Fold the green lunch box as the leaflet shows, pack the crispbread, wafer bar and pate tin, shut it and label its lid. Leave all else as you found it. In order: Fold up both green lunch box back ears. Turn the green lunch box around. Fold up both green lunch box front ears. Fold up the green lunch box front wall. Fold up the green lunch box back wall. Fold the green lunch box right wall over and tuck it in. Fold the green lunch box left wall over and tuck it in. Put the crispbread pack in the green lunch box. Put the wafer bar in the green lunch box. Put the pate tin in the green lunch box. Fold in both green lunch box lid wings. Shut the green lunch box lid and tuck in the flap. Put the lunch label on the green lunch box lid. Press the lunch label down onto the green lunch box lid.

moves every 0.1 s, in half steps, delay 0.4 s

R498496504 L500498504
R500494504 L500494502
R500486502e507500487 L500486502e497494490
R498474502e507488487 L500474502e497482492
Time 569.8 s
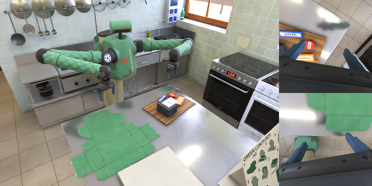C534 R441703531500600500432500427110e321636571 L572697600500600500568500574110e626659714

R498462504e507476487 L498464504e499470492
R498454504e507470487 L498454504e499464492
R500444504e507468487 L500446504e497458490
R500450504e507470487 L500450504e497462490
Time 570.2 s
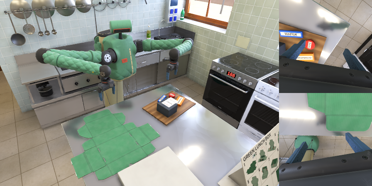C534 R441701531500600500432500427110e321634571 L572695600500600500568500574110e626657714

R498456502e507472487 L500456502e497466490
R498460502e507472487 L500460502e499466490
R498458502e507472485 L500458502e499464490
R498454504e507468485 L498454504e499462492
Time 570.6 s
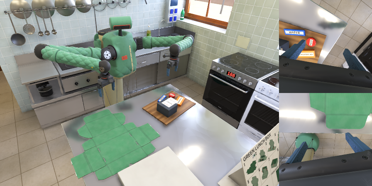C534 R441691531500600500432500426110e321625572 L572685601500600500568500574110e626648714

R498448504e507464487 L498450504e497458492
R500450504e507466487 L500452504e497460492
R500454504e507470485 L500456504e497464490
R498456504e507470485 L500456504e499464490
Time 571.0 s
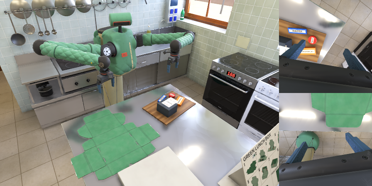C534 R441683531500600500432500426110e321617571 L572677600500600500568500574110e626640714

R498452502e507466485 L500452502e497458490
R498452504e507466485 L500452502e497458490
R500450504e509466485 L498452504e497458490
R500450504e509466487 L498452504e497460490
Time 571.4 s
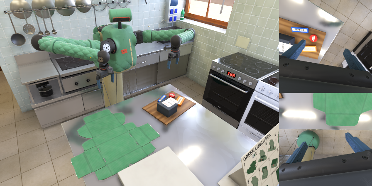C534 R441674531500600500432500426110e321608572 L572668600500600500568500574110e626631714

R498458504e509472485 L500458504e497466490
R498458504e507472485 L500458504e499466490
R498454502e507466485 L500454504e499460490
R498452502e509466485 L500454504e497458490
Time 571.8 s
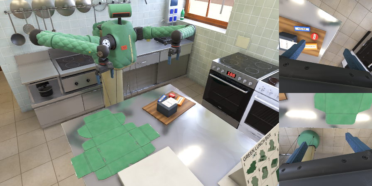C534 R441665531500600500432500426110e321600572 L572659600500600500568500574110e626623714

R498456504e509468485 L500458504e497462490
R500466504e509472483 L500466504e499468490
R500476504e509484483 L500476504e499480490
hold
